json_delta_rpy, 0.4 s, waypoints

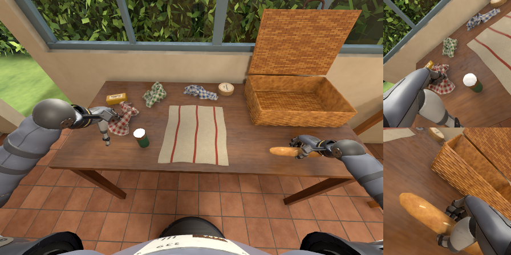R 458 -485 57, 0 0 -100, 100 -3 0, 39, tips 16 20 124, 21 74 125, 4 74 125, -13 73 121, -28 71 109. L 460 300 223, 0 0 -100, -100 0 0, 96, tips 15 12 123, 21 -106 124, 4 -106 125, -13 -107 122, -28 -104 102. Base. Head 0 52. Camera 125 0 665, 62 0 -79, 0 -100 0

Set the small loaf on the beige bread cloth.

{"right": {"position": {"x": 9.2, "y": 46.8, "z": 22.4}, "rotation": {"roll": 0.1, "pitch": 0.1, "yaw": 0.0}, "grip": 0.25, "thumb": {"thumb_x": 0.0, "thumb_y": 9.7, "thumb_z": -1.5}, "index": {"index_x": -0.1, "index_y": -6.8, "index_z": -1.0}, "middle": {"middle_x": 1.0, "middle_y": -2.1, "middle_z": 0.0}, "ring": {"ring_x": 0.2, "ring_y": -2.1, "ring_z": -0.6}, "little": {"little_x": 0.1, "little_y": -0.2, "little_z": 0.0}}, "left": {"position": {"x": -0.1, "y": 0.2, "z": 0.0}}}
